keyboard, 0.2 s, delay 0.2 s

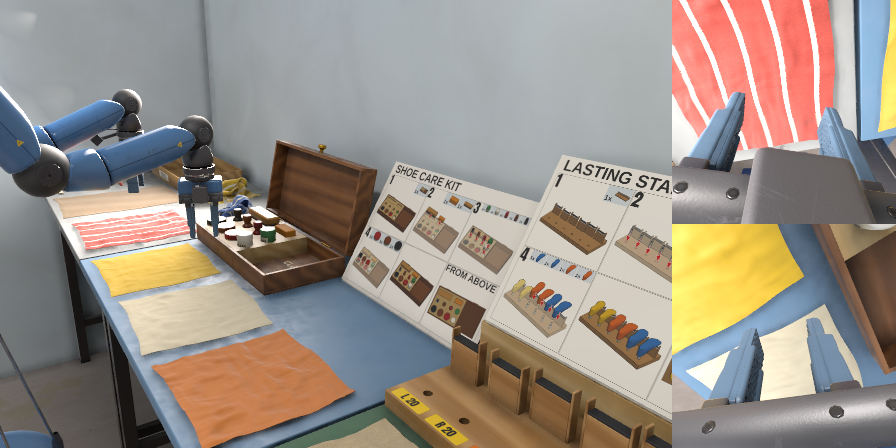R -302 428 1258, 1 100 0, 98 -1 18, 40. L -557 399 1574, 0 100 0, 13 0 -99, 67. Base. Camera 548, 0 31 95, 100 0 0

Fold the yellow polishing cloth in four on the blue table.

R> a2 f7 w4 q2 x3 L> d17 f8 s15 e8 x12
